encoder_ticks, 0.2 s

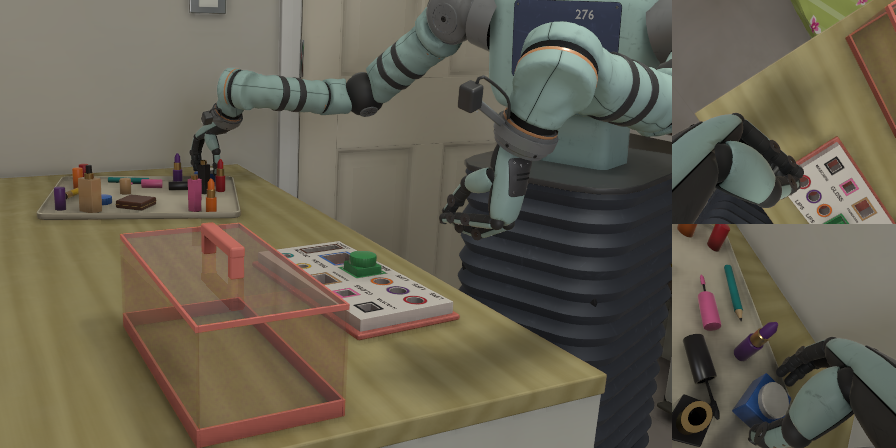R joints -7 51 24 92 51 -109 113, 288 -682 840, 0 0 -100, -11 -99 0, 51, tips 13 7 104, 20 72 106, 5 71 106. L joints 71 24 -13 41 100 -125 142, 633 145 966, -9 -87 -48, -4 -48 88, 0, tips 10 -34 103, 18 -39 104, 3 -41 105. Torso joints 262. Base. Camera 1371 611 1195, -73 -63 -27, -66 75 4
1964,2632,2323,3090,2633,803,3339,51,13,7,104,20,72,106,5,71,106,2855,2318,1906,2510,3191,627,3668,0,10,-34,103,18,-39,104,3,-41,105,262,0,0,2048

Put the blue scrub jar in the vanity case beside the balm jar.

1964,2626,2314,3081,2619,824,3335,47,13,11,104,20,70,106,5,70,105,2855,2318,1906,2510,3191,627,3668,0,11,-36,102,18,-40,104,3,-41,104,262,0,0,2048
